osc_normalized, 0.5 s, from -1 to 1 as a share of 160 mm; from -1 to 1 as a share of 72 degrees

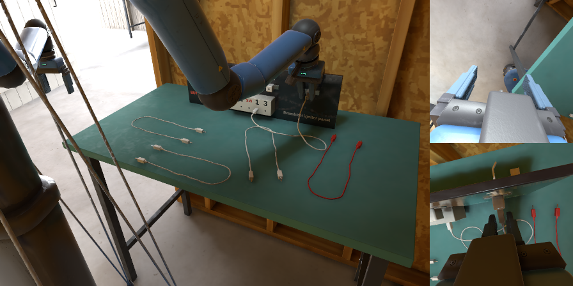R 541 -522 137, 36 -12 -93, -31 -95 0, 22. L 557 407 131, 0 0 -100, 0 -100 0, 94. Base. Camera -411 -448 546, 82 21 -53, 21 -98 -7

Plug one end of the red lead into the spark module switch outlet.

[-0.236, -0.312, 0.047, 0.000, 0.011, -0.043, 0.54, 0.000, 0.000, 0.000, 0.000, 0.000, 0.000, -1.00, 0.000, 0.000, 0.000]
